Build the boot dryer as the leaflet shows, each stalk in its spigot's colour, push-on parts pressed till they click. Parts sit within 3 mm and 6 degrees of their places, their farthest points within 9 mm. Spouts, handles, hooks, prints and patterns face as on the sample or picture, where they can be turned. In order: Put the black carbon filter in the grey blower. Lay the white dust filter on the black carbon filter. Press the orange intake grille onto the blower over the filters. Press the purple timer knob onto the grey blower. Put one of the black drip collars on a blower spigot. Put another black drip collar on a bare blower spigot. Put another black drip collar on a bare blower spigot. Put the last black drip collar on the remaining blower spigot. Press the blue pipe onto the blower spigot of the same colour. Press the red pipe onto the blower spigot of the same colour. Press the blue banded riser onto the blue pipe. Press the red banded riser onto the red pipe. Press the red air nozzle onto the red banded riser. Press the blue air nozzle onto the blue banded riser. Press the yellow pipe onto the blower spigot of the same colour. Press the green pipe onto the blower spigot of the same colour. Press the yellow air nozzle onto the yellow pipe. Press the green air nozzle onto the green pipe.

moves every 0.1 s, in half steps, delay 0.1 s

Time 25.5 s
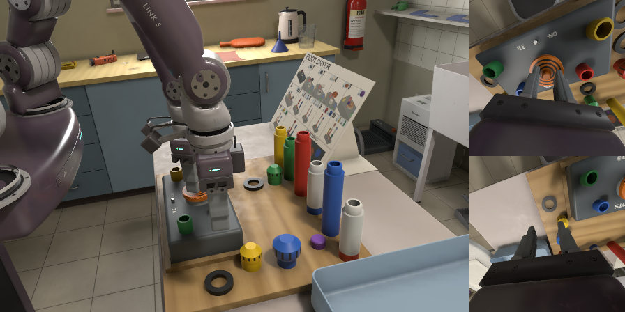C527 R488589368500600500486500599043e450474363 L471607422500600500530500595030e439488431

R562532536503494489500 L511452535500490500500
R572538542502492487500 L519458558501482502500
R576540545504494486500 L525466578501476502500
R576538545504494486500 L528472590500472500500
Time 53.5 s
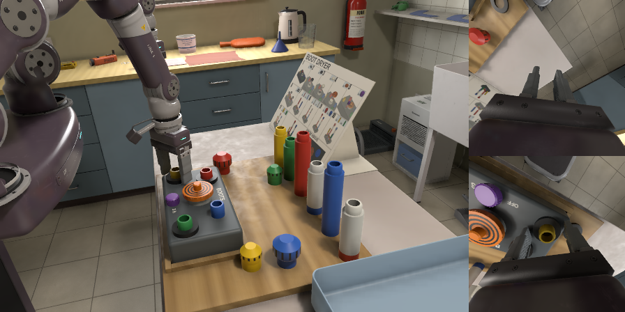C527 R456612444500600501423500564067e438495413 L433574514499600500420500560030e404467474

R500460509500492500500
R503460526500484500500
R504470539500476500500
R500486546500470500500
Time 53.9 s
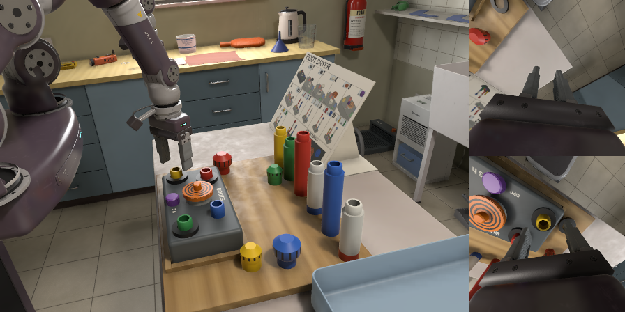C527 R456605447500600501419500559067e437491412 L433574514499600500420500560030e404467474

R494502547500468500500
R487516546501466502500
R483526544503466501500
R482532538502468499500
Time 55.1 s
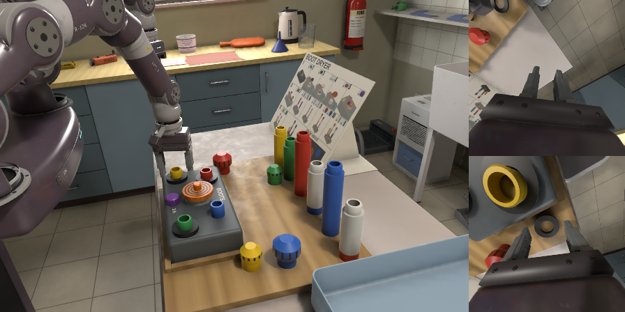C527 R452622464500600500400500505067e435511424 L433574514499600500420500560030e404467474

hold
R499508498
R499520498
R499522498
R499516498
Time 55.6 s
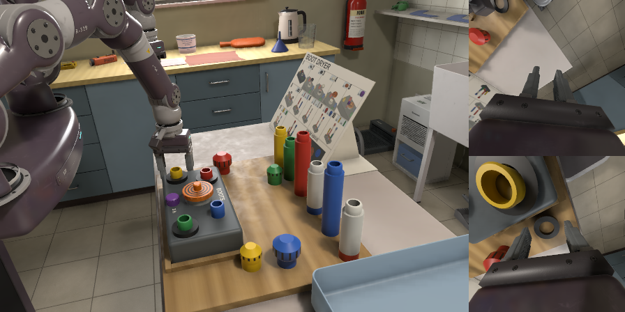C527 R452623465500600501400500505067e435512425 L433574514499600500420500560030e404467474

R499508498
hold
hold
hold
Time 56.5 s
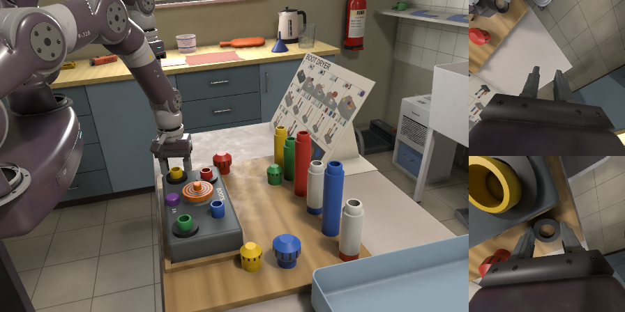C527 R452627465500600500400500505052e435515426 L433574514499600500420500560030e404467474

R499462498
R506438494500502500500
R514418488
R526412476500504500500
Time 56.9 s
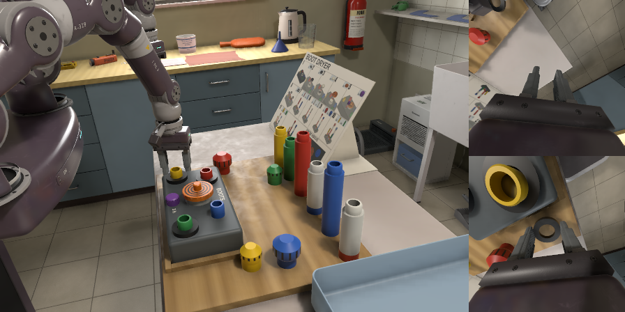C527 R453619464500600501400500506052e435508423 L433574514499600500420500560030e404467474

R536416462500504500500
R541432442500504500500
R544450427
R544468415498504501500
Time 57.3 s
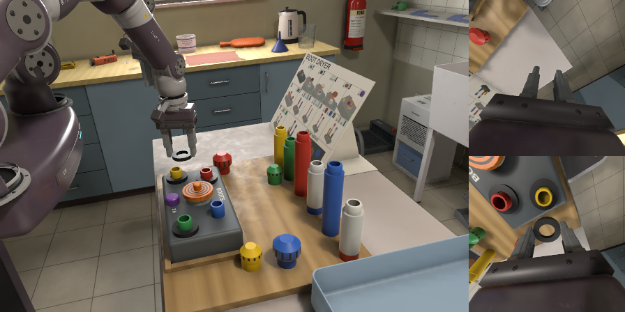C527 R458604458500600502400500508052e437494414 L433574514499600500420500560030e404467474

R542482407
R541490406497504499500
R540494404
R540496404499502498500
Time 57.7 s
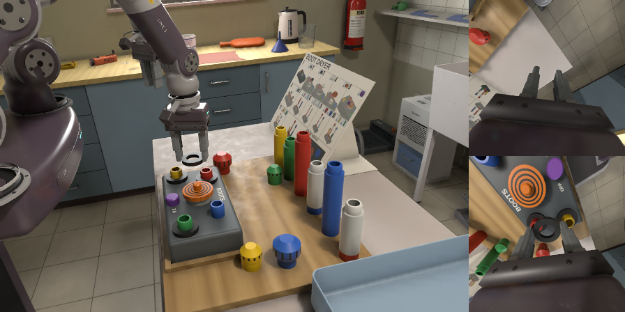C527 R469598437499600501401499511052e443486403 L433574514499600500420500560030e404467475

R540498404500504500500
R538500405
R537502406497502499500
R533508420497502499500
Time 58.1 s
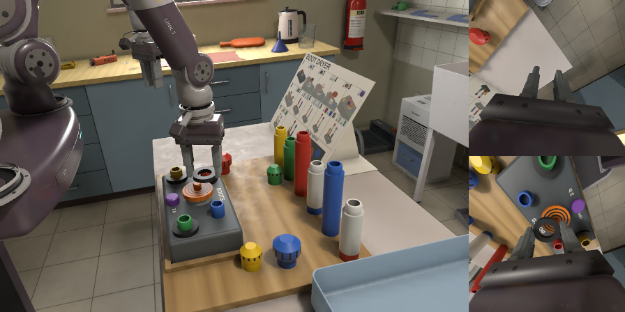C527 R478597417499600502401499514052e449482392 L433574514499600500420500560030e404467475

R523516443499502498500
R511518466499502498500
R504508486
R500500496
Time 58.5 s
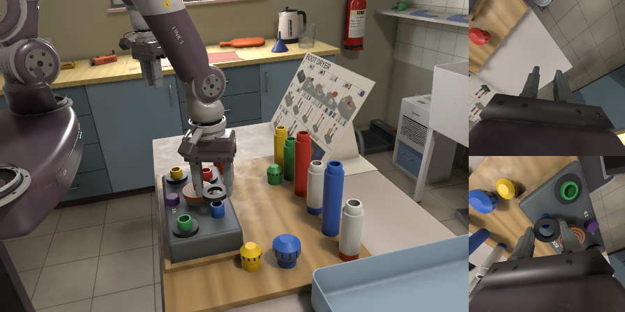C527 R484600405500600501401500515052e454483385 L433574514499600500420500560030e404467475

hold
hold
R499512498
R499526498
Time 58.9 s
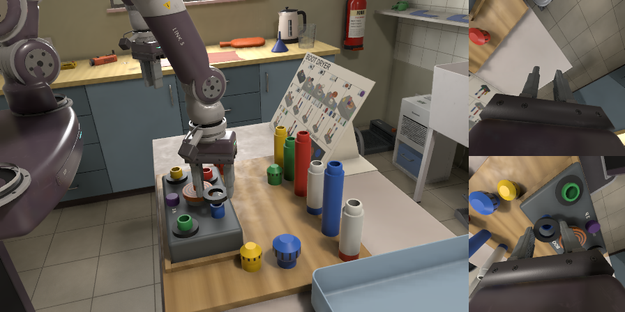C527 R484600404500600501401500515052e454483385 L433574514499600500420500560030e404467475

R499528498
R499524498
R498524497
R498522497
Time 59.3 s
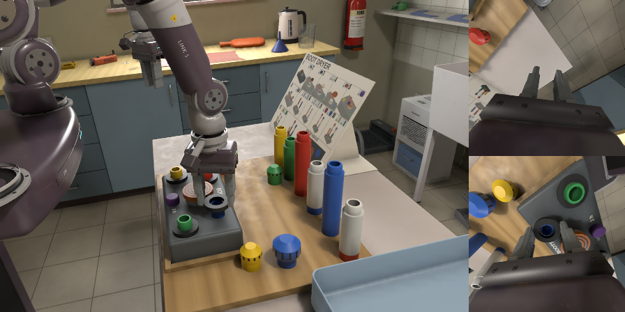C527 R484606404500600501401500515052e456488387 L433574514499600500420500560030e404467475

R498522497
R499520498
hold
R497502499
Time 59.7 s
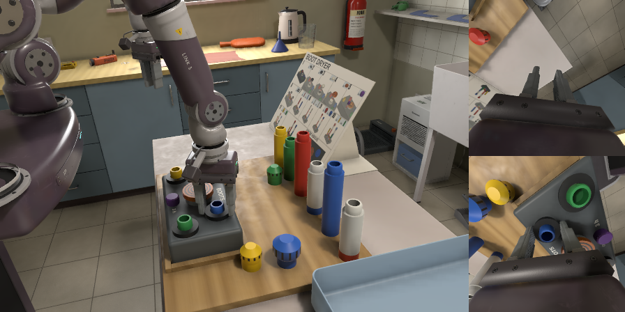C527 R484612404500600501401500515052e459491388 L433574514499600500420500560030e404467475

hold
hold
R499498498500500500511
hold
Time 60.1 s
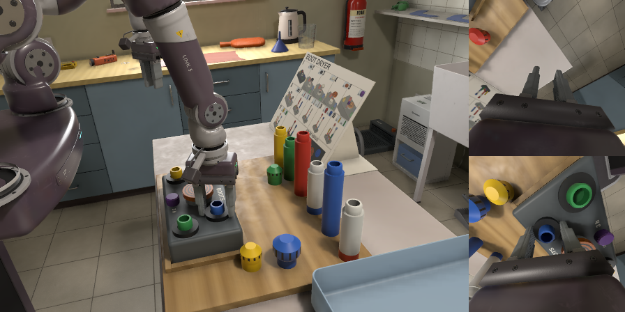C527 R484612404500600501401500515052e459492389 L433574514499600500420500560030e404467475

hold
hold
R499496498
R503476496500502500500
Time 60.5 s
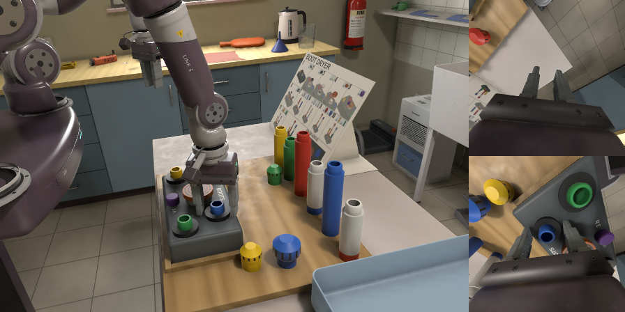C527 R484612404500600501401500515063e459492389 L433574514499600500420500560030e404467475

R512452498502504499500
R540440498505514497500
R570440497507526496500
R589444498508532493500
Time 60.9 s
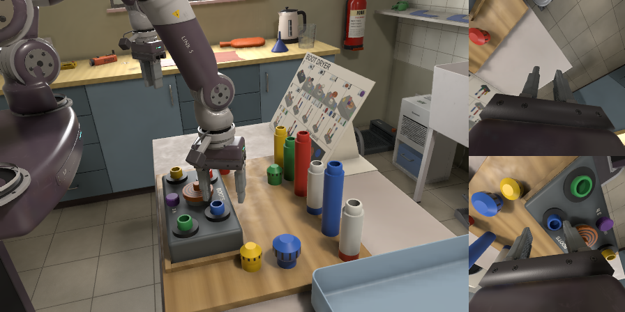C527 R490602404502600503403501523063e457486385 L433574514499600500420500560030e404467475

R596448499509534492500
R598450498509536492500
R600452499511536491500
R600454499511534491500
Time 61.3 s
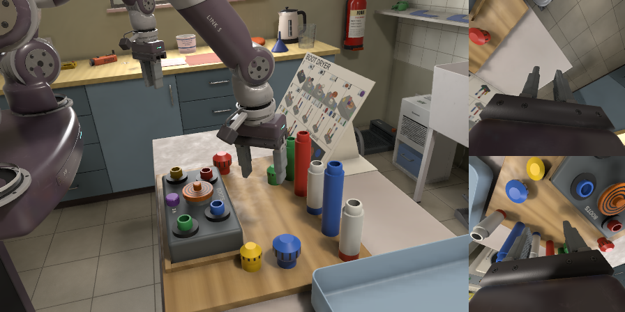C527 R512590404508599509412503548063e460485380 L433574514499600500420500560030e404467475

R600456499511534491500
R603462499512536493500
R599470501512534493500
R577488502510526494500
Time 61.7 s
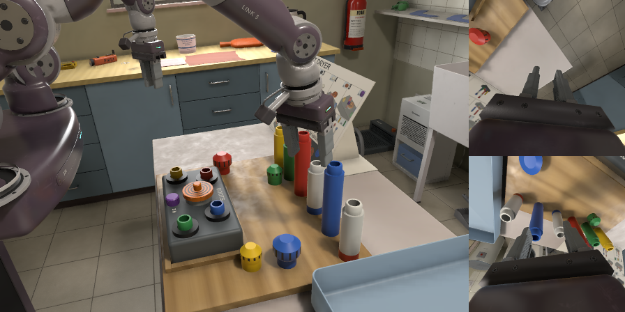C527 R532582405515598514426502567063e467491377 L433574514499600500420500560030e404467475

R552502503508518493500
R525506500504510495500
R504502500
hold
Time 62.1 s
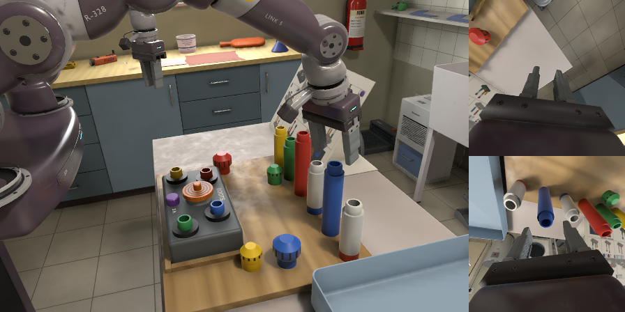C527 R544581405520597517437499578063e472498377 L433574514499600500420499560030e404467474

hold
hold
hold
R498516497500498500480
R498532497
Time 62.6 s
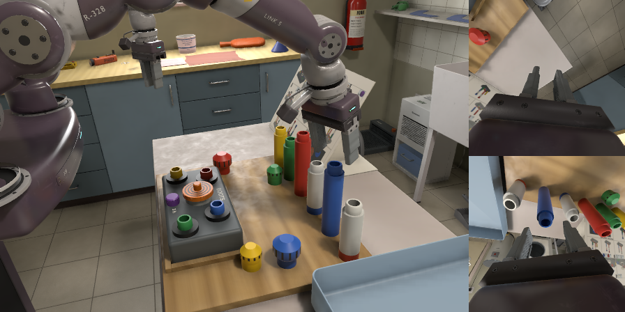C527 R544581405520596517437500578063e472498377 L433574514499600500420499560030e404467474

R498534497
R498528497
R499514498
R497502499
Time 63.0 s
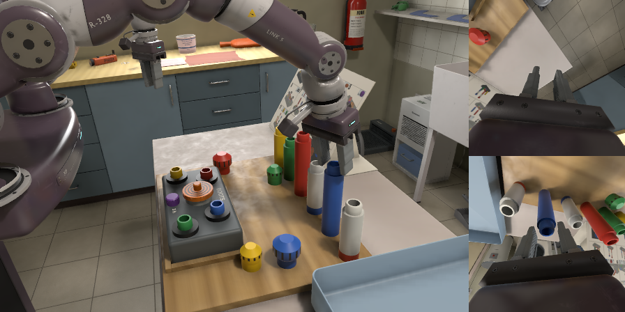C527 R544588405520596517436500577043e474502377 L433574514499600500420499560030e404467474

hold
hold
R499498498500500500475
hold
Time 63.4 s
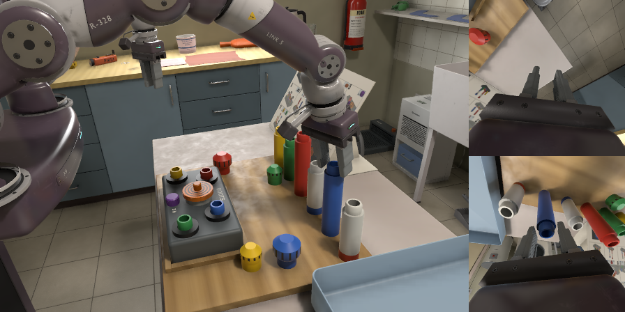C527 R544589405520596517436500577043e474502377 L433574514499600500420500560030e404467474

hold
hold
R498496497
R498476497
R495454498
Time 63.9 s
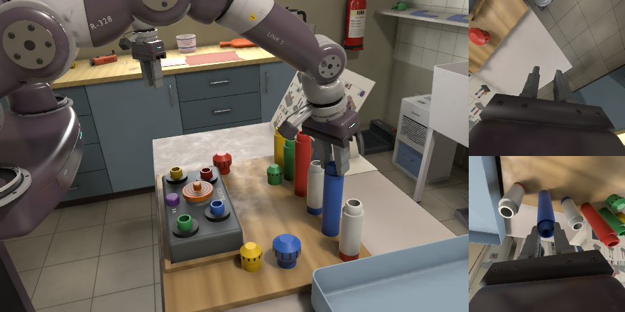C527 R544589405520597517436500577028e474502377 L433574514499600500420499560030e404467474

R479442500
R461442499500502500500
R435448498500504500500
R416456497498506501500
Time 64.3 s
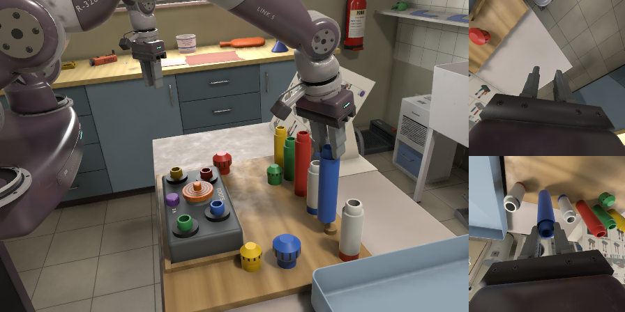C527 R540578405521596517437500578028e469493376 L433574514499600500420499560030e404467474

R404462497498506501500
R402466498498506501500
R402468498499506503500
R401470499501506502500
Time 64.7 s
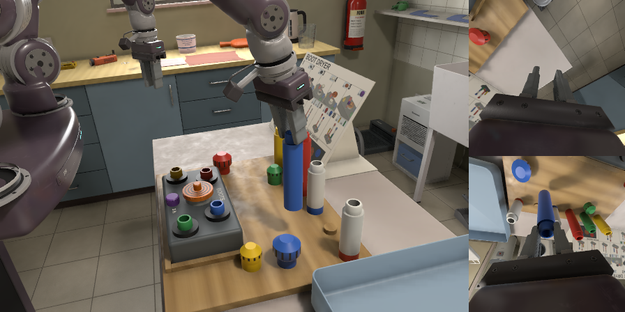C527 R521570405522596515441501580028e454477375 L433574514499600500420499560030e404467475

R401470499501506502500
R401472496499506503500
R404476497499504503500
R409480498501504502500
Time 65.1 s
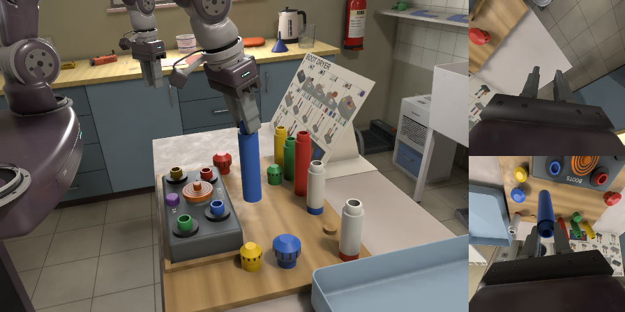C527 R500564405523596514445501583028e437466372 L433574514499600500420499560030e404467475

R430494498501504502500e456478488
R453506499501502502500e480486497 Le502498503
R477508499501502502500
hold
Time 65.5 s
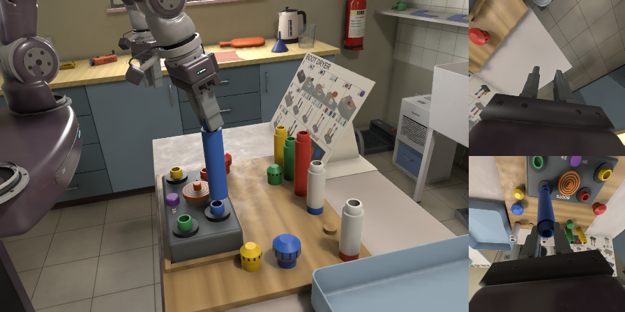C527 R484562405523596514447500585028e427461369 L433574514499600500420500560030e404467475

hold
hold
R500512496e500514500 Le496510493
R500524496
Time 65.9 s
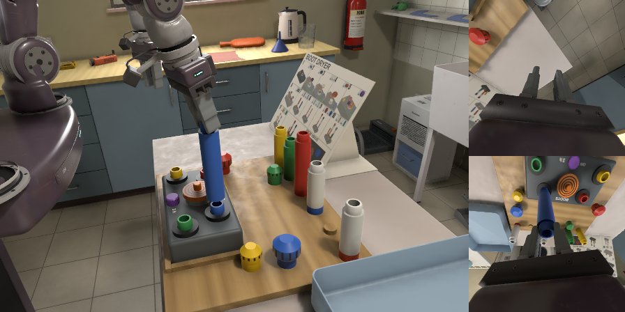C527 R484563405522596514447500585028e427461370 L433574514499600500420499560030e404467475

R501524497
R499520498
R497520499
R497518499
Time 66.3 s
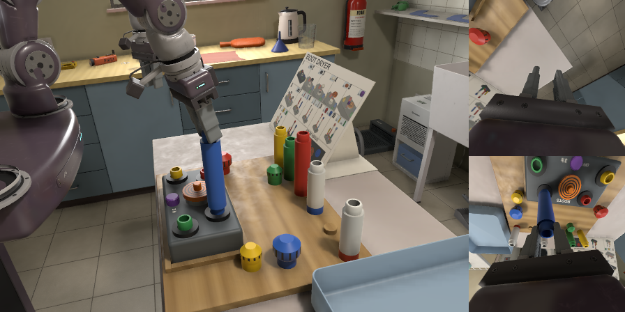C527 R484568405522596514447500585028e429464371 L433574514499600500420500560030e403468474

R499518498
R498518497
R498518497
R498526497
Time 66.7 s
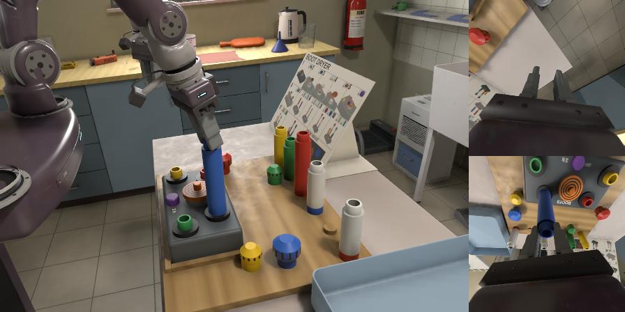C527 R484572405523596514447500585028e431466372 L433574514499600500420500560030e403468474

R499526498
hold
R499516498
R498506497
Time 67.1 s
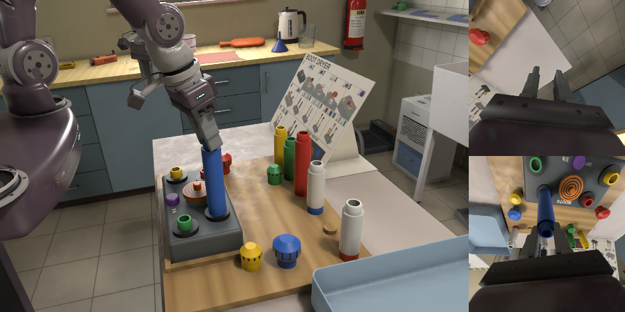C527 R484572405524596515447500585028e432466372 L432574514500600500420500560030e403468474

R498502497
R498498497499500503500
hold
hold
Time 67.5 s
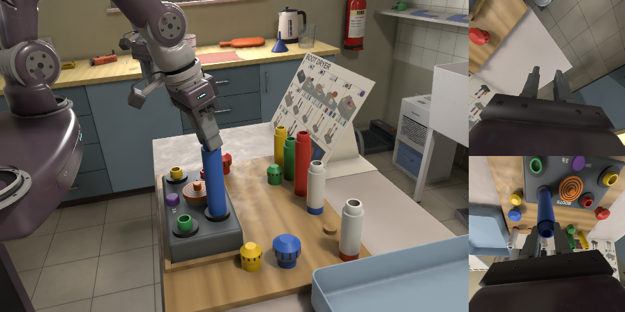C527 R484572405523596514447500585028e431466372 L433574514499600500420500560030e403468474

R498498497501500502515
hold
R499498498500500500500
hold
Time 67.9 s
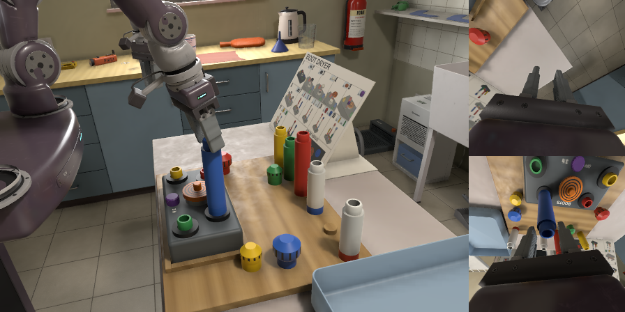C527 R484572405522596515447499585043e431466372 L433574514499600500420500560030e403468474

R497496499
R499476498
R502458499
R515462510
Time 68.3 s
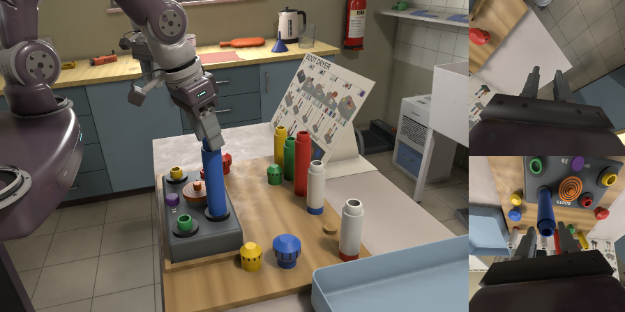C527 R484570405522596514447500585043e430465371 L433574514499600500420499560030e403468474

R533474525501500497500
R553494541503500496500
R572508554504498495500
R580516560504498495500
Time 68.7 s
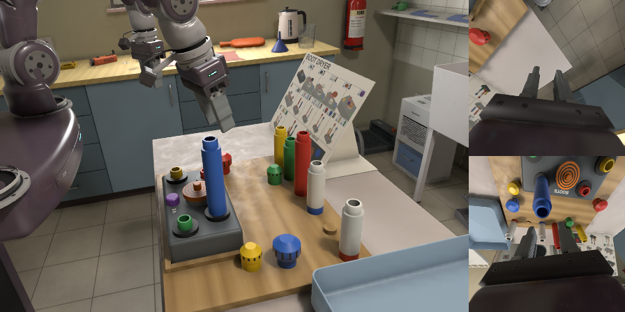C527 R491564410524596515447500585043e433466373 L433574514499600500420500560030e403468474

R580520560504498495500
R579522559503498494500
R577524560505498493500
R577526560505498493500
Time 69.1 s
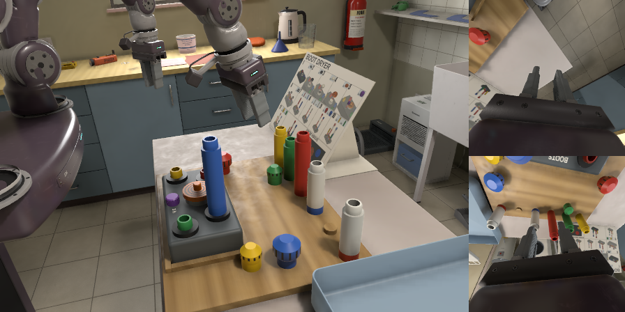C527 R509569424526595517445500584043e446475383 L433574514499600500420499560030e403468474

R576526558505498493500
R576528558505498493500
R572530554
R554532539504500495500
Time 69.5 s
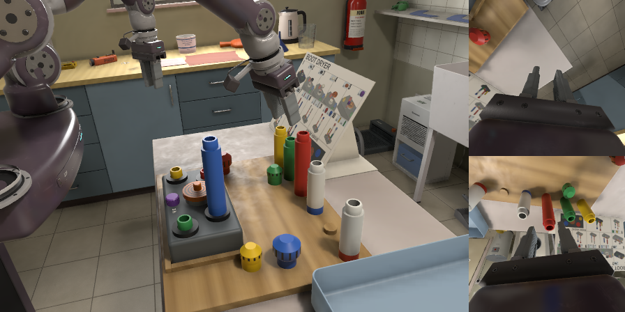C527 R526575437529594520444500583043e458490391 L433574514499600500420500560030e403468474

R532530524
R514516508503500496500
R503504501
hold
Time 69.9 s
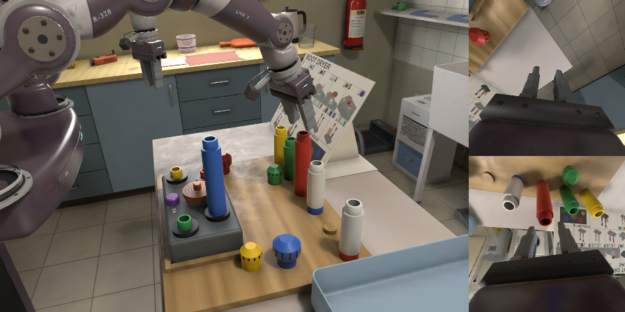C527 R535581444531593521444500583043e464501396 L433574514499600500420500560030e403468474

hold
R500518496
R500536496
R500536496
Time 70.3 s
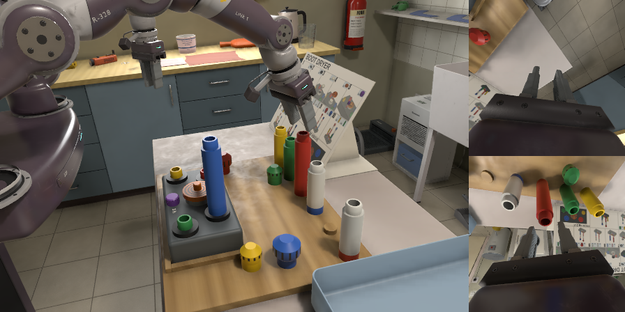C527 R535582444531593522444500583043e464502396 L433574514499600500420500560030e403468474

R499526498
R498514497
hold
R498498497
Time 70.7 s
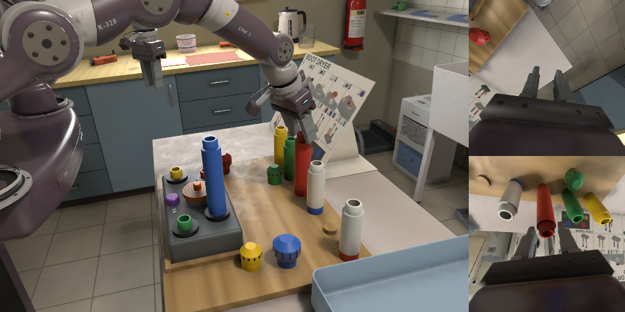C527 R535589444531593521444500583043e466505397 L433574514499600500420500560030e403468474

hold
R499498498499500498475
hold
hold
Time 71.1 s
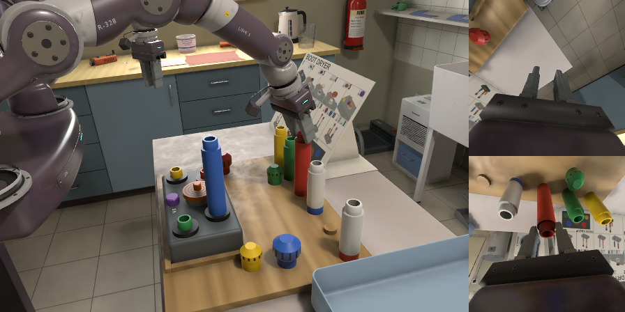C527 R535589444532592521444500583029e465505397 L433574514499600500420500560030e403468474

hold
R496494497
R498474497
R496454497
R482444496500498500500
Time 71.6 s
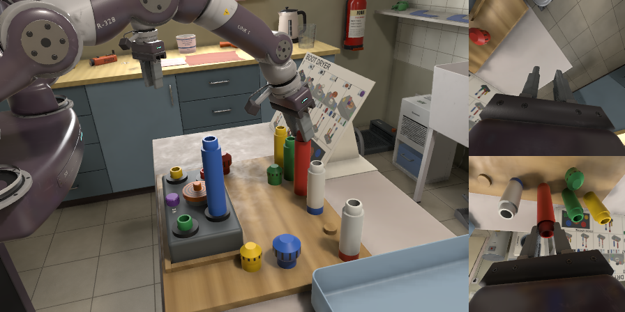C527 R535588444532592521444500583029e465504396 L433574514499600500420500560030e403468474

R461442497500494500500
R438448496500490500500
R416456494500488500500
R405462494500488500500
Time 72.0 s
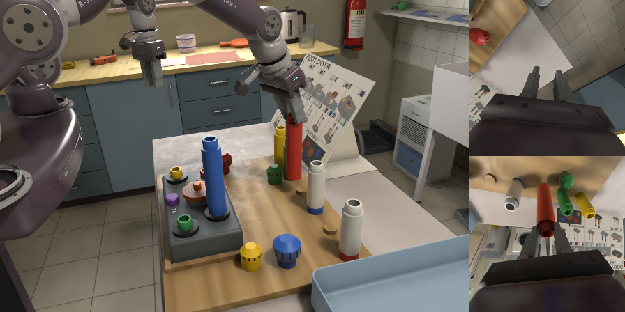C527 R528575443531592523441501580029e458492394 L433574514499600500420499560030e403468474

R402466493498488501500
R402468493498486501500
R403468495499486503500
R401470496499486503500
